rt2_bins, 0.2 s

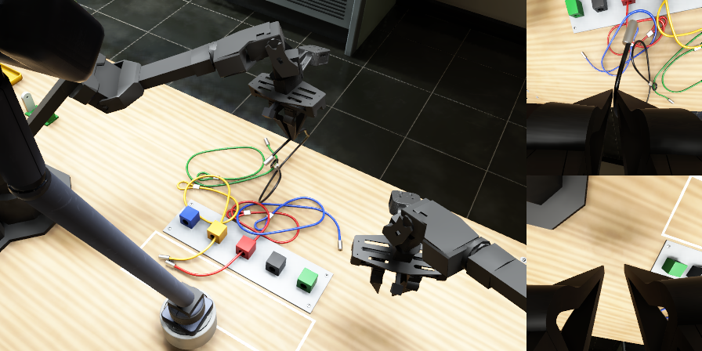R 174 -295 120, 0 1 -100, -30 95 1, 23. L 339 -30 215, 4 -24 -97, 23 95 -23, 4. Camera -313 -285 893, 59 28 -75, 47 -88 3

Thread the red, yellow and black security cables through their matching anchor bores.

0 128 128 128 128 128 128 166 121 105 107 122 133 151 255
